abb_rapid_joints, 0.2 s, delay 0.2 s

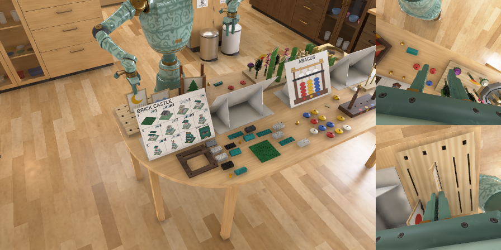R joints 47 76 -57 89 107 -91 -44, 403 -512 207, 1 0 -100, -99 15 -1, 4. L joints 75 63 -71 123 126 -120 99, 376 277 330, 0 0 -100, 1 100 0, 40. Torso joints 429. Base. Camera 1681 -1052 1209, -59 42 -69, 60 80 -2
T_ROB_R: MoveAbsJ [46.6,75.8,-57.4,88.9,106.7,-90.8,-43.6], vmax, fine, tool0;
T_ROB_R: g_MoveTo 3.9;
T_ROB_L: MoveAbsJ [75.1,62.9,-70.7,123.4,125.5,-119.7,99.0], vmax, fine, tool0;
T_ROB_L: g_MoveTo 40.4;
Set_torso [429.0];
Set_base [0.0,0.0,0.0];

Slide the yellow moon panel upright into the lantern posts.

T_ROB_R: MoveAbsJ [56.2,80.1,-53.5,94.0,119.5,-108.9,-34.1], vmax, fine, tool0;
T_ROB_R: g_MoveTo 0.0;
Set_base [0.0,0.2,0.0];
